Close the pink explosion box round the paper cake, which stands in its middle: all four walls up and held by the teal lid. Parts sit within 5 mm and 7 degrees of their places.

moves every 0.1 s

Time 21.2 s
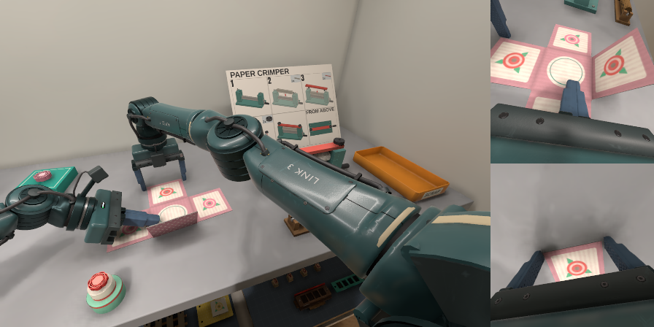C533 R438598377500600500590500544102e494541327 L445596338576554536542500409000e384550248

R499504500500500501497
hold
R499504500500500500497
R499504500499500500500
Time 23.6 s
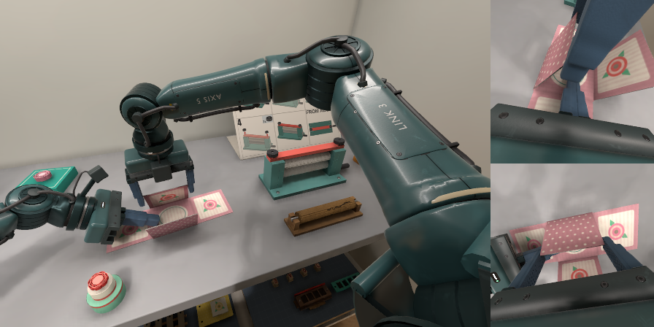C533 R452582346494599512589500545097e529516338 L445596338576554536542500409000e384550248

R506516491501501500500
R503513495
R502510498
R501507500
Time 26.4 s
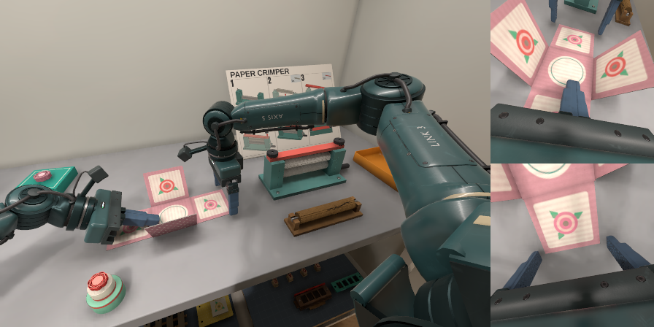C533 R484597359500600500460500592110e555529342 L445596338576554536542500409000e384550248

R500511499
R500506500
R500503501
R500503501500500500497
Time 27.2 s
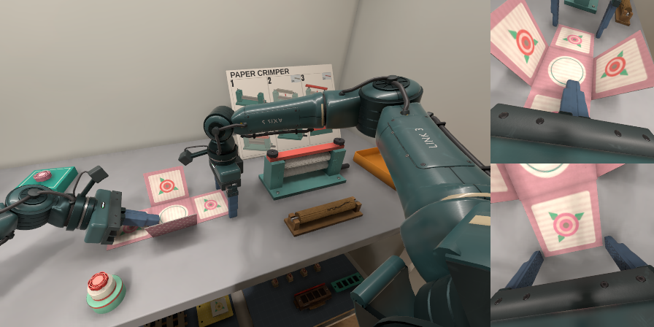C533 R484598359500600500461500592105e555530342 L445596338576554536542500409000e384550248

hold
R500503501500500500497
hold
R500503501500500500497
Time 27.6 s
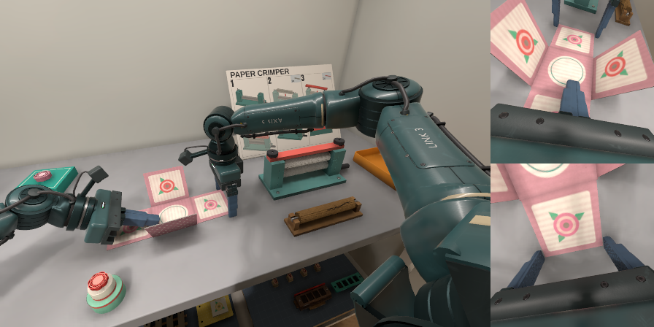C533 R484598359500600500461500592098e555530342 L445596338576554536542500409000e384550248

hold
R500503500500500500497
hold
R500503500500500500497
hold
R500502500500500499497
R500498500502500496500
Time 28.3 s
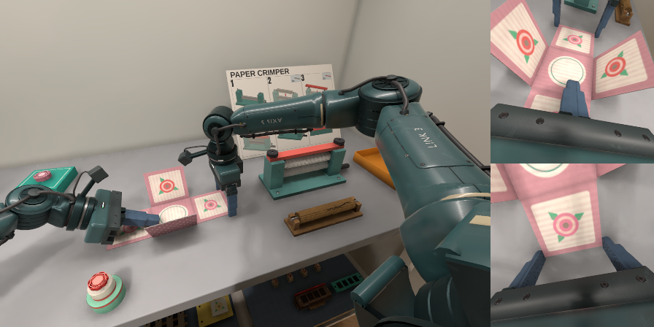C533 R484598359501600501461500592097e555530342 L445596338576554536542500409000e384550248

R499493500504500491500e483488500
R497484500505500486500
R495477499506500486500
R491474497503500494500
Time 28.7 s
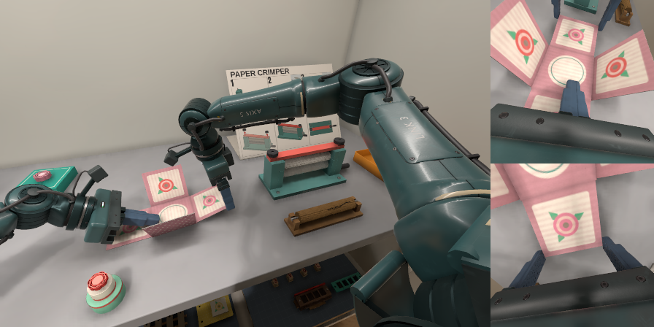C533 R483591359520598508461500592097e545523342 L445596338576554536542500409000e384550248

R486474494499500504500
R481476492496500510500
R477479491495500511500
R473484489494500513500
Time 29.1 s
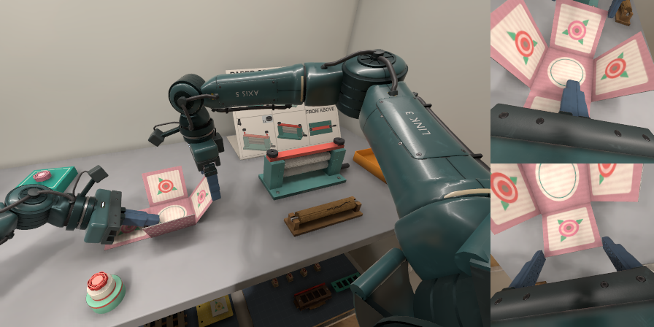C533 R476581356508600504461500592097e544521341 L445596338576554536542500409000e384550248

R471490488494500514500
R470497488494500514500
R469503487494500514500e497507502
R470508487494500514500e497510503
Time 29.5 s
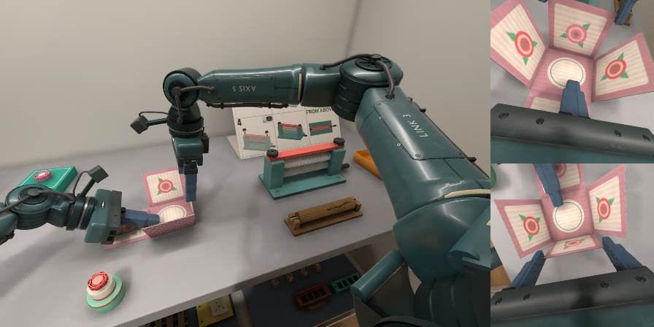C533 R461578350485599495461499592097e543522342 L445596338576554536542500409000e384550248

R473512488494500513500e498514504
R476514490494500512500e498516504
R481516491494500511500e500515503
R485516493495500509500
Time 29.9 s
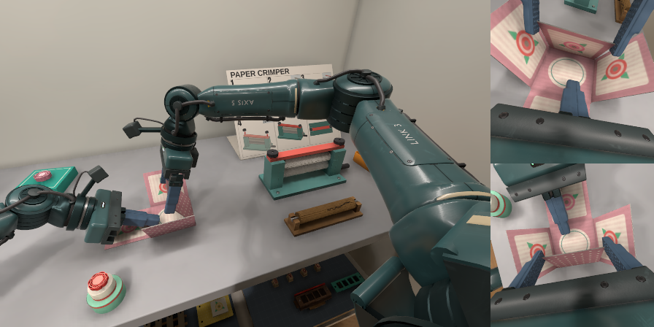C533 R451583345468594486460500592097e543528343 L445596338576554536542500409000e384550248

R489515495497501507500
R493512497498501505500
R496509499499500504500
hold
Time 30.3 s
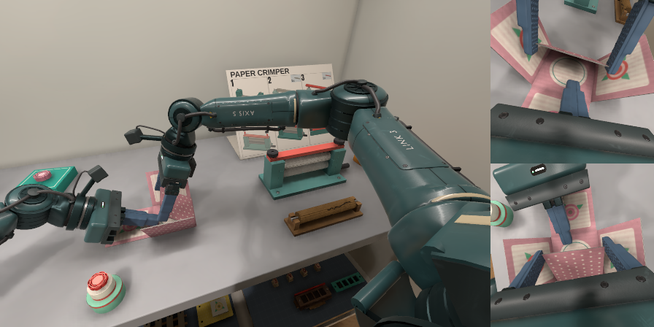C533 R448586343461591483460501592097e543532344 L445596338576554536542500409000e384550248

R500504501501500501510
R501503502501500500507
hold
hold
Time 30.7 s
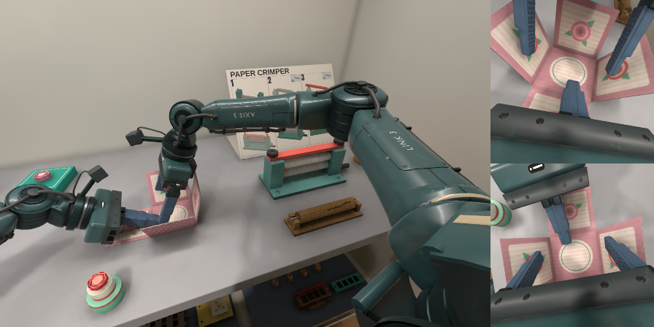C533 R448587344461591483460500592104e543532344 L445596338576554536542500409000e384550248

R501498500501501500500 L500503499499500500540
R502489501501504499500 L500503499499500500540
R504479502502508498506 L498502499499500502540
R508471500505516497500 L491498497497501507540
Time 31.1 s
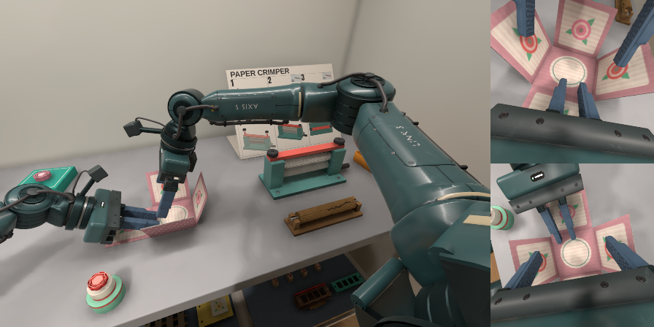C533 R450581344462592490469498595110e545529343 L444596337575556535542500409025e384549248

R512467495510524497500 L484494495494501513540
R513476488515530498500 L480491495493500518540
R513489483517532500500 L480492494492500520540
R511496481517533503500 L481495495492501520540
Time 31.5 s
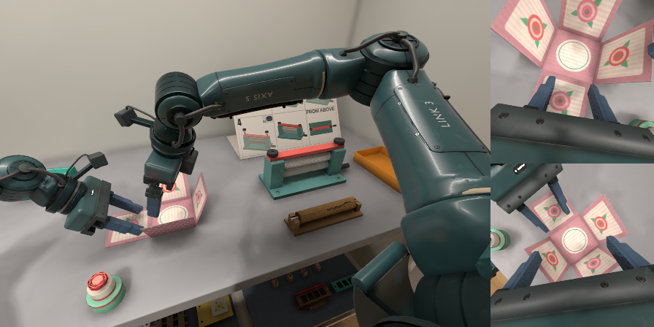C533 R455572339466590528513476596110e547515339 L436593335558577527541500409061e385536250

R511498480515534507500 L482497496492501520540
R511500479511535512500 L482498496491500520540
R511502478506536517500e474486492 L482499496491500521536e520471513
R510505478500536520500e476493495 L483499496491501521500
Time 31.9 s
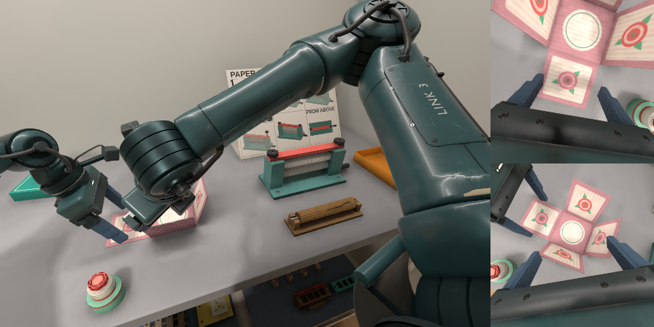C533 R460572329471577557565472571110e538506335 L428593333531594514540500408097e392523254

R509506479495535523500e479500498 L483498496491501521500
R507506483494529521500 L483499496491500521500
R505505488496522516500 L484498496491500521500
R502503493498513509500 L489499497494501514500
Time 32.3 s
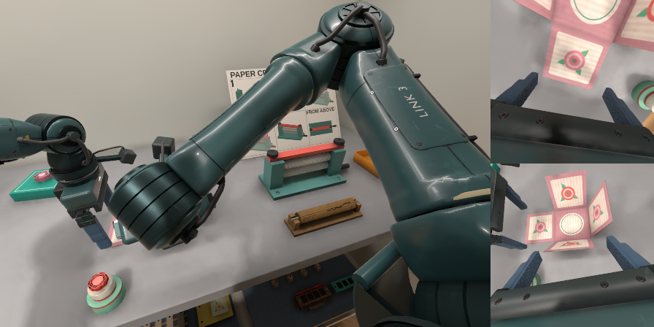C534 R463574323473573563591498541110e530507334 L421592331502600501540500408110e402516261

hold
L499500500500500501500
hold
hold
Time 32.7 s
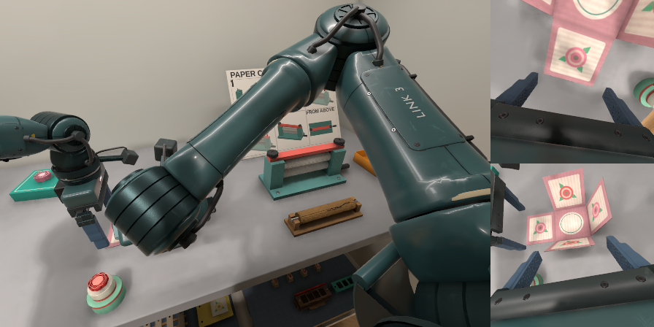C534 R463574322474573563592499539110e529507334 L421592331500600500539500408110e404515262

R498506501499502501500
R495514502499505501500
R494518505499505500500
R494517508500504500500
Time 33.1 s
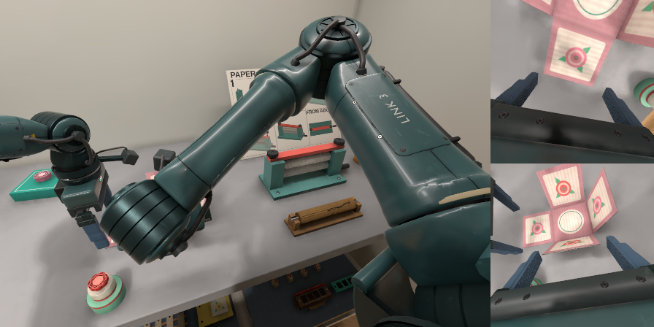C533 R461580324477574564594500534110e525510335 L421592331500600500539500408110e404515262

R496511506
hold
hold
R500500500500500500475
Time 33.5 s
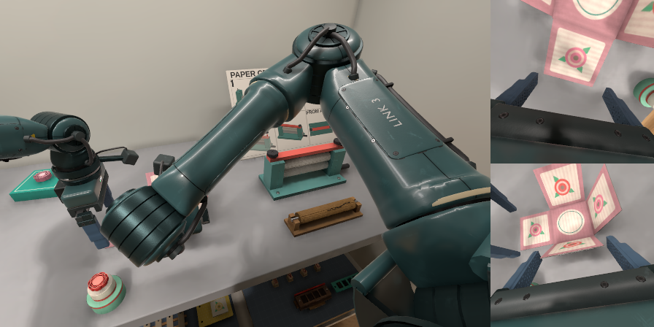C533 R460582325477573564594500533110e524512335 L421592331500600500539500408110e404515262

hold
hold
hold
hold
hold
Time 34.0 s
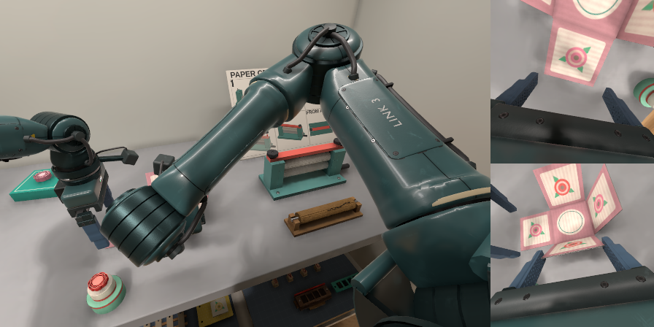C533 R460582325477573564595500533096e524512335 L421592331500600500539500408110e404515262

L500507502500503500500
L499513503500505500500
L499516503500504500500
L500515502500502500500
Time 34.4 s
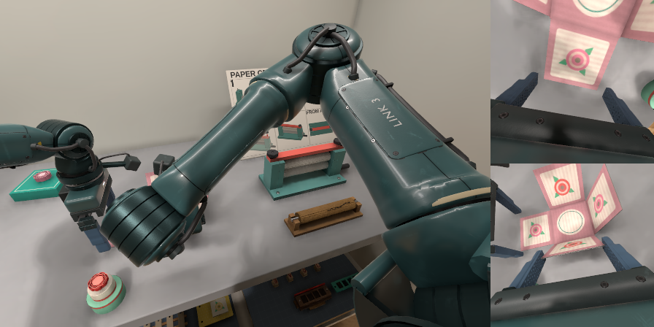C534 R460582325477573564595500533096e524512335 L420597332500600500535500406110e404518263

L500510501
L500506500
hold
L500503500500500500497
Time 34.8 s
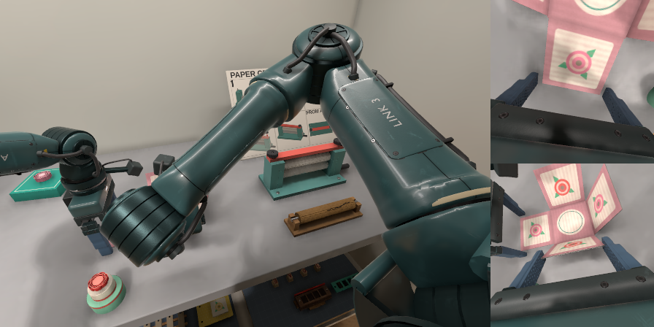C533 R460582325477573564594500533096e524512335 L420599332500600500534500406110e404520264

hold
L500502501501500501497
hold
L500503501501500500497
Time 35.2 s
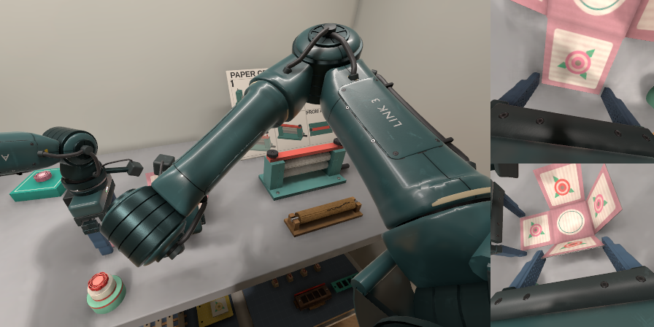C533 R460582325477573564595500533096e524512336 L420599332500600499534499406105e404520264

hold
L499503501501500500497
L499502501501500501500
L499502501501500501497
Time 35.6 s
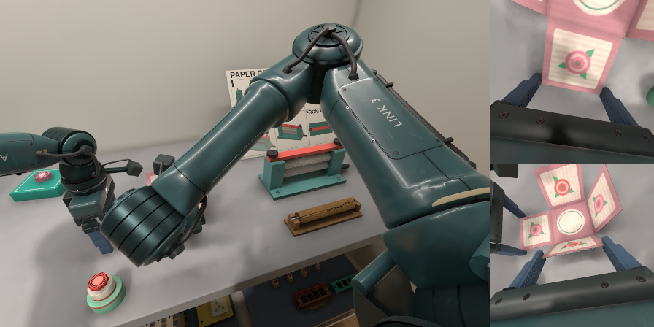C533 R460582325477573564594500533096e524512336 L421599332501600499534499406100e404520264

hold
L500503501501500500497
hold
L500502501501500501497
L500498501501500501497
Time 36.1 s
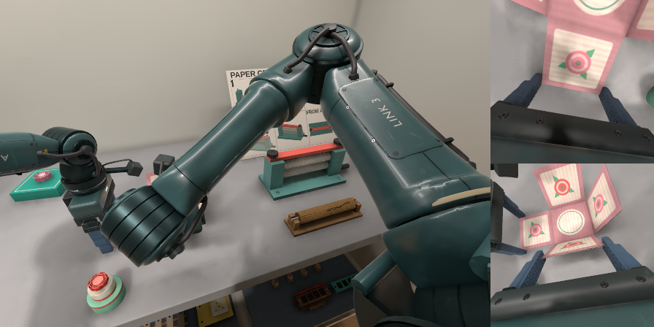C533 R460582325477573564594500533096e524512336 L421599332500600499534499406097e404520264

L500492501501500501500
L502483501500500502497
L505476502
L510474503499500502500
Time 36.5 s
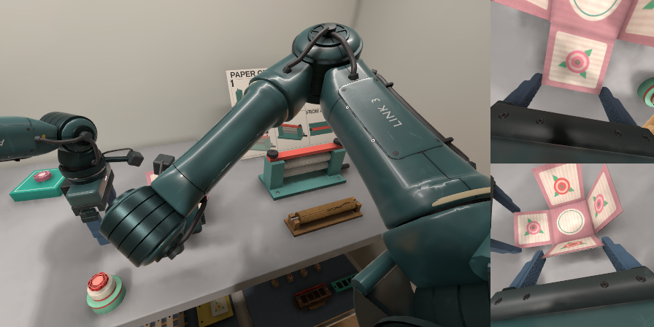C533 R460582325478573564595501532096e523512335 L422591333498600499534500406097e405517263

L514474504499500503500
L519476506499500503500
L523479508499500503500
L527484510500501503500e526493510
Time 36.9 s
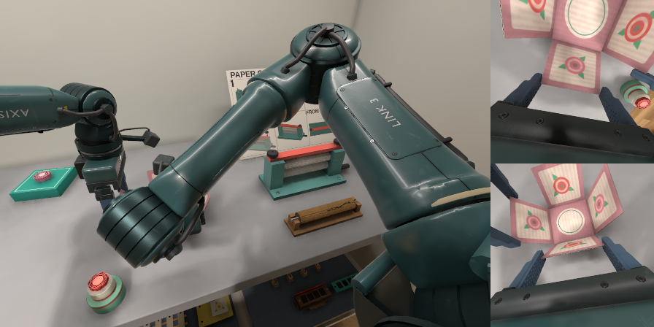C533 R460582325479573565595500531096e523512335 L430581335493600496535499406097e413512266

L530490511500501502500e528496510
L531496511500501502500
R499500499 L530501510500501503500
L529507510e521514513
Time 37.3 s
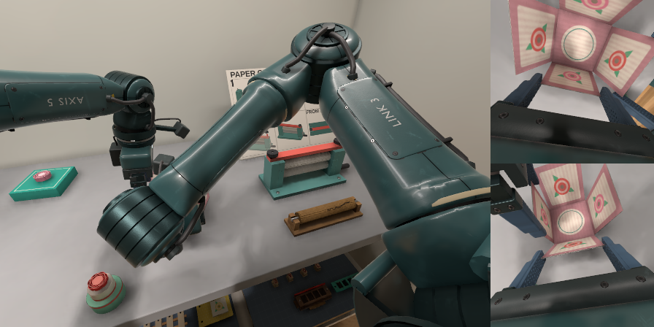C533 R460582325479573565595500531096e523512335 L443579340488599496535500406097e425512272

L528511509499501502500e521519513
L524514508499501502500e521518512
L521515506499501502500e518518510
L516515505499500502500e515519508
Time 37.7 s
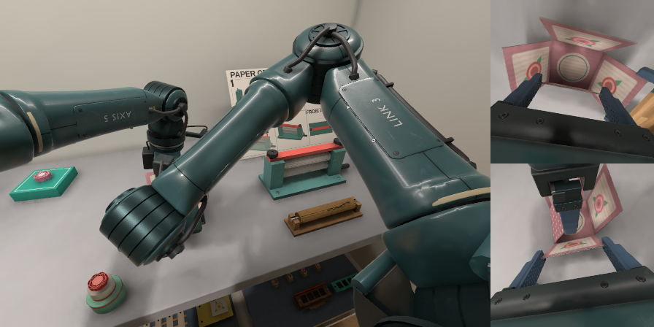C533 R460582325477574564594500533096e524512335 L453584344485599495534500406097e434520277

L512514504
L507511502500500501500
L504508501
hold
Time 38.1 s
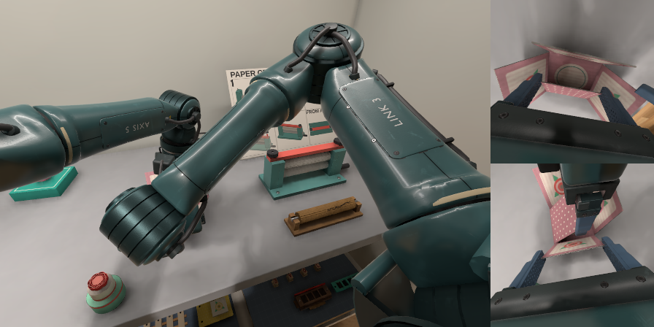C533 R460582325477574564594500533096e524512335 L456588345483598495534501406097e438524279

L500503500499500500510
L499502500499500500507
hold
hold
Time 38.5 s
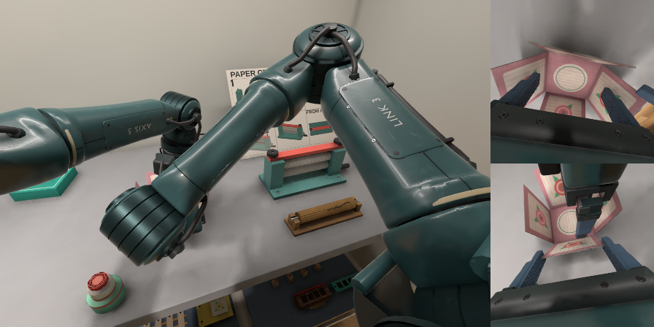C533 R460582325478573564595500533096e524512335 L456588345483598494534500406104e439525279

L500498500500500500506
L501489500
R500500500500500500514 L501478500
L500466500501500498500
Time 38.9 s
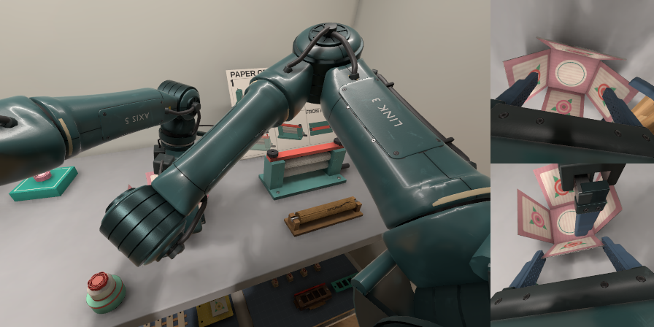C534 R460582325478573564595500533096e524512335 L456581345484598494534500406110e439523278

R500497499499500500500 L495459499502500495500
R502483494496500499500e509488497 L481466495504500489500
R503468491493500497500 L468479490506500482500
R501461493486500494500 L461488487507500478500
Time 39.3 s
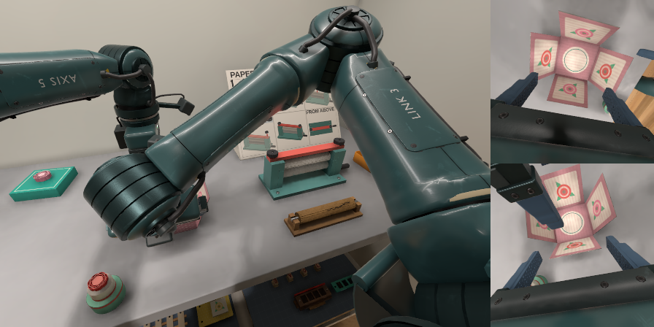C533 R461573322480579558595500533110e527508334 L447569342504600502534501406110e424514272

R500463498481500493500 L459493486507500477500
R500476500486500496500 L459495486507500477500
L460494486507500478500
L467495489506500482500
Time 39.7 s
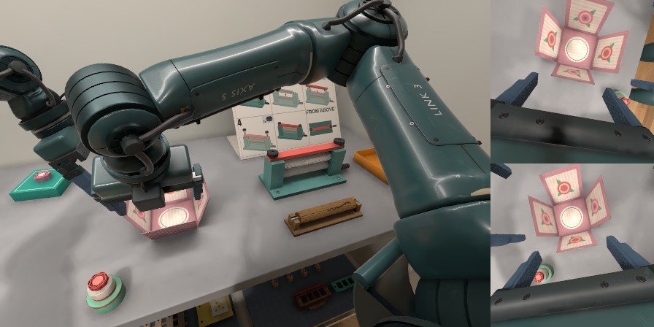C533 R461564322484589544594500533110e534506335 L432566336533594512534500406110e396518257

L477497492504500487500
L489499496502500493500
L496500499
hold
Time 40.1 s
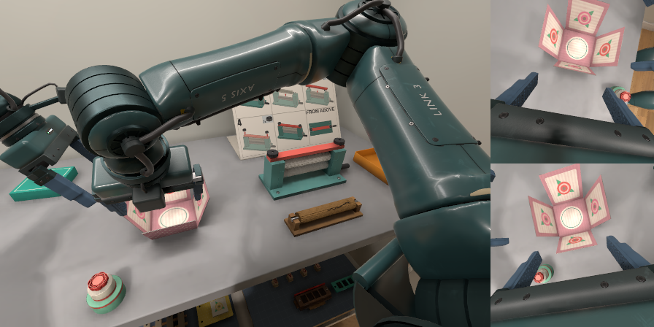C533 R461564322484588544595500533110e534506335 L425565334544588516534500406110e390522251

hold
hold
B500504494
B499510483
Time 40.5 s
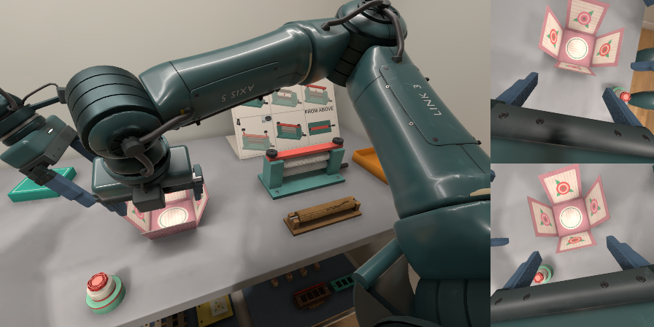C534 R461564322484588544595500533110e533506335 L425565334544588516534500406110e390522251

B498516472
B498522462
B499527453
B499531446
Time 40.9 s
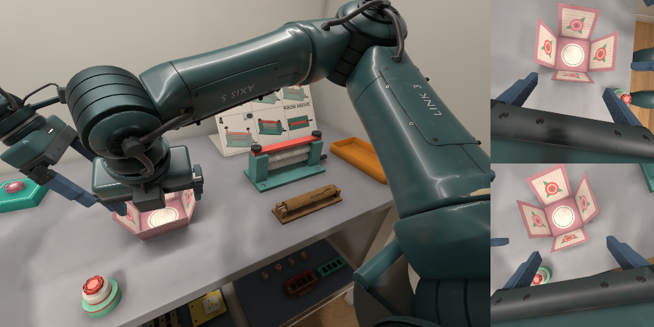C533 R461564322484588544595500533110e533506336 L425565334544588516534500406110e391522250

B498533442
B498534440
B498534441
B498532444
